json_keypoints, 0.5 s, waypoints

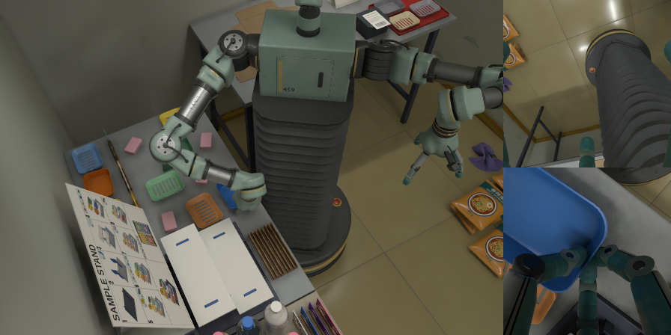R 330 -168 26, -25 -20 -95, 75 59 -31, 0, tips 0 -8 146, 5 4 145, -5 4 145. L 344 360 378, 0 0 -100, 72 -70 -1, 142, tips 0 82 147, 71 -41 147, -71 -41 147. Base. Camera 1134 36 1419, -57 -12 -82, -15 99 -4
{"right": {"points": [359.4, -144.1, 140.3, 322.3, -173.4, 29.5, 337.2, -161.7, 23.2], "thumb": [0.0, -8.3, 145.8], "index": [5.4, 3.8, 145.3], "middle": [-4.9, 3.9, 145.3]}, "left": {"points": [344.3, 359.9, 497.6, 402.0, 304.0, 377.1, 285.6, 416.8, 378.1], "thumb": [0.0, 82.0, 146.6], "index": [71.1, -41.0, 146.5], "middle": [-71.1, -41.0, 146.5]}, "base": [0.0, 0.0, 0.000]}

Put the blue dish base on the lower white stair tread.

{"right": {"points": [444.0, -141.7, 211.7, 395.6, -179.3, 106.2, 428.4, -154.2, 91.3], "thumb": [0.0, 13.3, 132.3], "index": [-20.2, -11.8, 123.9], "middle": [20.4, -11.8, 124.0]}, "left": {"points": [344.5, 360.2, 497.5, 402.2, 304.3, 376.9, 285.8, 417.1, 378.0]}}
